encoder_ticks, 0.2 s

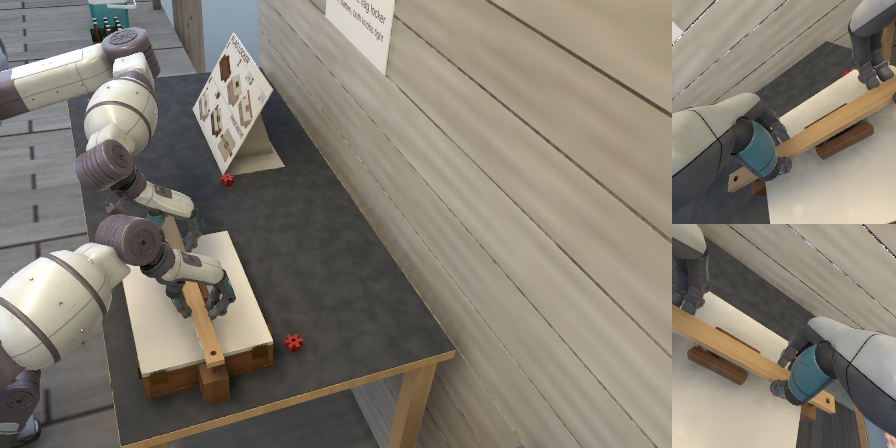R joints 129 95 -80 130 -103 71 -143, 578 -447 126, -1 0 -100, 100 0 -1, 26, tips 26 32 153, 30 78 154, 6 79 153. L joints 140 3 -90 113 68 -99 108, 569 -246 129, 1 1 -100, -100 -1 -1, 26, tips 16 -35 153, 30 -81 154, 5 -81 155. Torso joints 286. Base. Camera 442 -1332 1050, 33 71 -62, 93 -37 7
3516,3128,1135,3525,872,2851,422,26,26,32,153,30,78,154,6,79,153,3639,2080,1024,3330,2819,924,3279,26,16,-35,153,30,-81,154,5,-81,155,286,0,0,2048

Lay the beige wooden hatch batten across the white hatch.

3514,3130,1134,3525,871,2847,422,11,28,62,144,29,59,147,7,73,151,3636,2079,1021,3330,2815,924,3282,11,23,-65,143,30,-64,148,6,-69,151,286,0,0,2048
